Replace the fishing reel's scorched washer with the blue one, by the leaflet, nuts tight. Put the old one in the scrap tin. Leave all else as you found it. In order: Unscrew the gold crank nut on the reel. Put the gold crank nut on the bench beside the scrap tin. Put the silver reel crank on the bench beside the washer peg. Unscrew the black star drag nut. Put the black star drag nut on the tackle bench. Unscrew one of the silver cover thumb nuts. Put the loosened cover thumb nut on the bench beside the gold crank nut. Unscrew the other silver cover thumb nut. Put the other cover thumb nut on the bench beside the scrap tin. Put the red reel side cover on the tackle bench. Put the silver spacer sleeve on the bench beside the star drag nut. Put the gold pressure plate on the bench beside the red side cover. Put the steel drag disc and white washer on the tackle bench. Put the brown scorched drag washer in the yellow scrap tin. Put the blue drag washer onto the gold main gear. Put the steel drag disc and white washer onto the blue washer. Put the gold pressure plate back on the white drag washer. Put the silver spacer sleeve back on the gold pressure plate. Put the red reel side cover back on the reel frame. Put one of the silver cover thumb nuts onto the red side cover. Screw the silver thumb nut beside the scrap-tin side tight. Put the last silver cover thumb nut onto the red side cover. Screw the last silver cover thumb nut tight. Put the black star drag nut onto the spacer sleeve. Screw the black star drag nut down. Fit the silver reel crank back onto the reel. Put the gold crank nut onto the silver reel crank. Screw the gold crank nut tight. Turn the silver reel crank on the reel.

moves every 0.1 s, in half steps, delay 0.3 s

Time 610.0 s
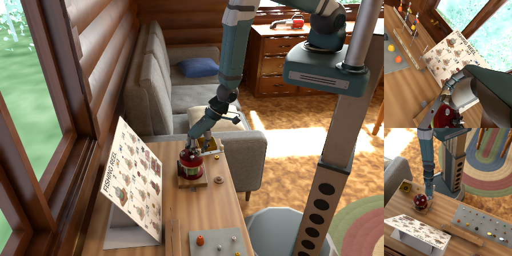C533 R501659461501600500407501463007t515536623i522559625m504557624e543520480

R446500567500516500500
R465514546501510502500
R479524529501506502500t502511497i499491497m500498499
R491520515t502509498i499493498
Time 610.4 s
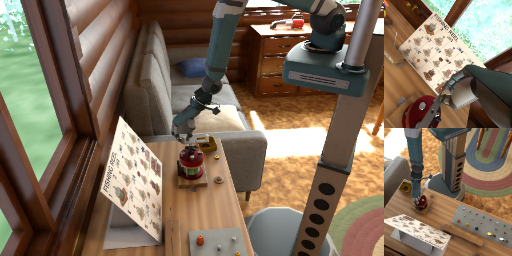C533 R487657477502600500403502478007t515536623i522559625m504557624e539519492

hold
hold
hold
R501500502
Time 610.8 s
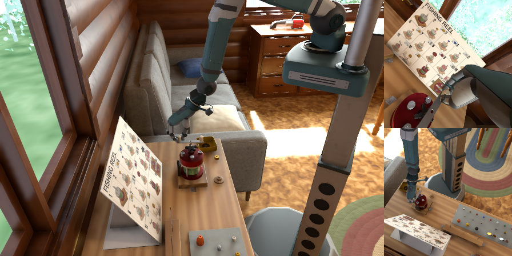C533 R483661482502600500402502481008t515535624i522559625m504557624e536523496

hold
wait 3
R500504500499500493500
R501506502502500486500
R501504502
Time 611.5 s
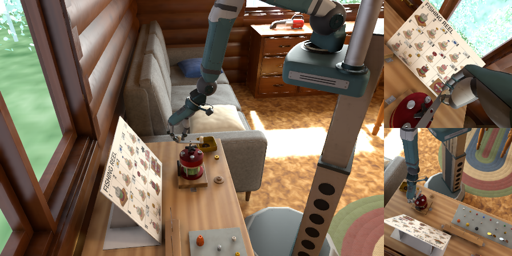C533 R483661482501600501402501481008t516536624i521559625m504557624e536523496

hold
R500500500
hold
hold
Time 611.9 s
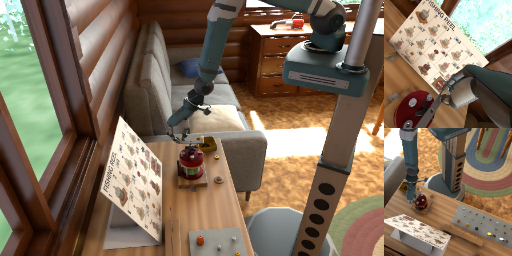C533 R484661483507600502402508482008t516536624i521559625m504557624e536524496

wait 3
R501500502
R501502502
hold
R500502500
R500502500
R502502499
